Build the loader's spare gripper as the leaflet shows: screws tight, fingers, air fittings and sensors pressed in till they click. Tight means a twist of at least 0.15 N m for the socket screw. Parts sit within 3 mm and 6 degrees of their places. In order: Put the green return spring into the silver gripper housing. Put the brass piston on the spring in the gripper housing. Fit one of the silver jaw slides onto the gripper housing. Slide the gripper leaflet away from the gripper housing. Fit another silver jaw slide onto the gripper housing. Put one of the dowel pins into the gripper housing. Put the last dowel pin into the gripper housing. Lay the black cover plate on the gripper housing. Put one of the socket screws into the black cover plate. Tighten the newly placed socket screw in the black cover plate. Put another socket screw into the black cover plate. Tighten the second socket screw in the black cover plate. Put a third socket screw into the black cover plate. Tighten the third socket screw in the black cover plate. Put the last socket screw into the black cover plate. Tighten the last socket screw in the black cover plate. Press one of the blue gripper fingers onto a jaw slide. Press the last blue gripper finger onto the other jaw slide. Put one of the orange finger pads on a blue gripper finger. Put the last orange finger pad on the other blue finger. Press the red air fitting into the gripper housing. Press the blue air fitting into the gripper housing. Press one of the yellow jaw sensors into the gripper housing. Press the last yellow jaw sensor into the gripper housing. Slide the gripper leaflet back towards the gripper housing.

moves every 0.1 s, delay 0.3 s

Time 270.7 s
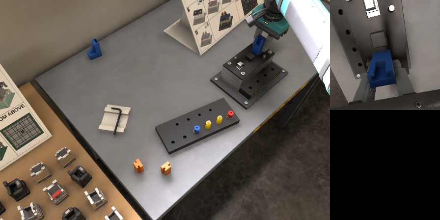C557 R581681430500600500433500574028

R500504499
R500505499
R500508499
R500510499
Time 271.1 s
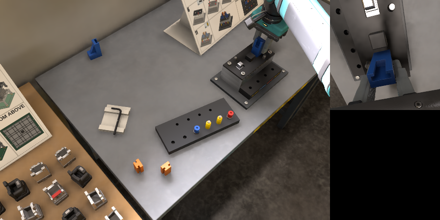C557 R581683430500600500433500574028

R500512499
R500513499
R500498499
hold
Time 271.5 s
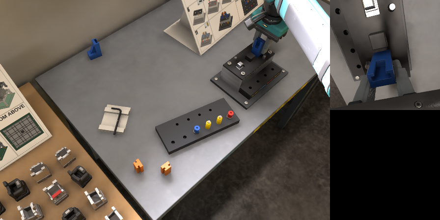C557 R582684430500600500433500574028

R500498499
hold
hold
hold
R500496498
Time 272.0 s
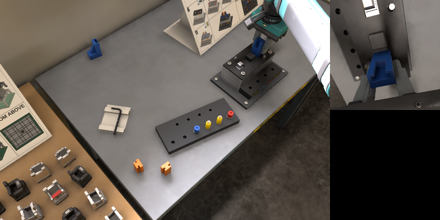C557 R581684430500600500433500574028

R500494498
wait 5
R500498498
hold
hold
hold
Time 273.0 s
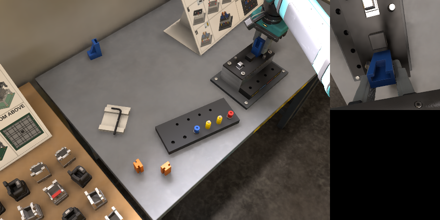C557 R581683430500600500433500574028

hold
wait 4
R500498498500500500510
hold
hold
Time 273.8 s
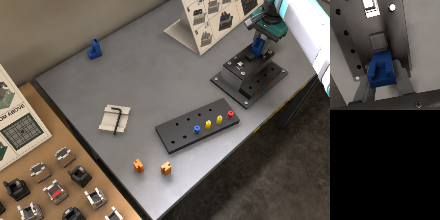C557 R581684430500600500433500574028

hold
R500497499
R501487499
R501473500
R501454500
R499441499
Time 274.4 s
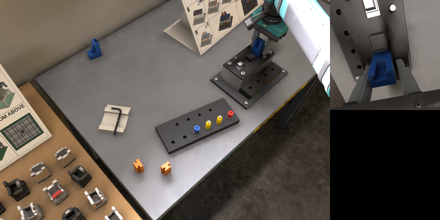C557 R581683430500600500433500574038

R493436499501498499500
R486438500502496498500
R473450502504492496500
R462463504505489495500
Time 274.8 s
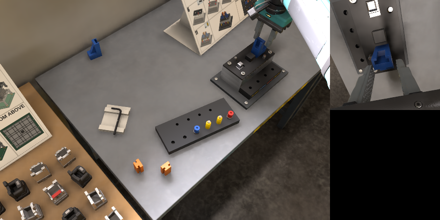C557 R581669430500600500433500574038

R448478505507485493500
R438488507509482492500
R431495508511480492500
R429497508512479493500
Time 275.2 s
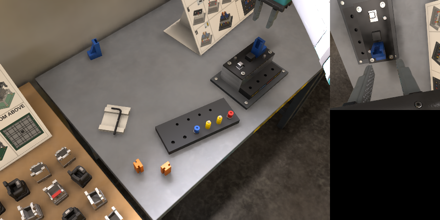C557 R572654431504600504427500568038

R428498508512480494500
R428497509512480494500
R427498509513480495500
R426497509513479496500
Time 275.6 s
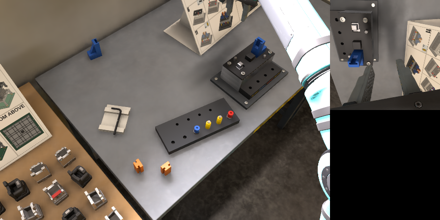C557 R553652434510598516415500553038

R426497508514479497500
R426497509514479498500
R425498509514479499500
R425497509514479499500
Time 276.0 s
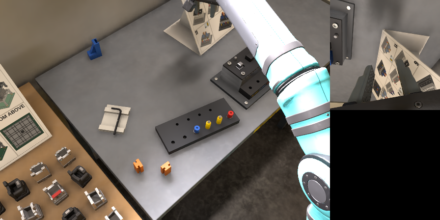C557 R529652437511594531405501532038

R424497508514479500500
R424496508515479501500
R424496508515479502500
R423496508514479503500
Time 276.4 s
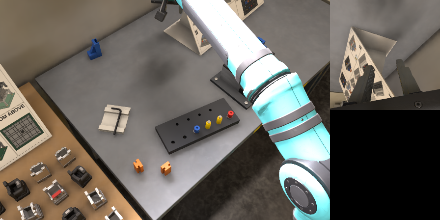C557 R502651441503587549400501506038

R423496507514479503500
R423497508513480504500
R428498506513481505500
R434501506512482505500
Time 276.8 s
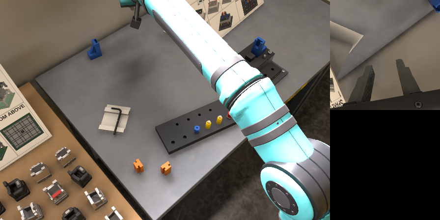C557 R477650443489578561402501482038

R444512504510484505500
R453524504508487505500
R464543503506490504500
R473555502505493503500
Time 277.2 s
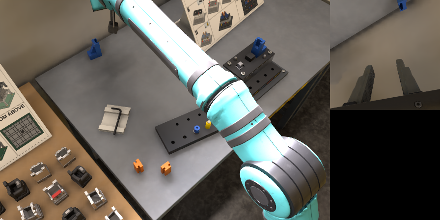C557 R453651446473569567408501462038

R484561500503495502500
R491559499
R496547499
R499535498
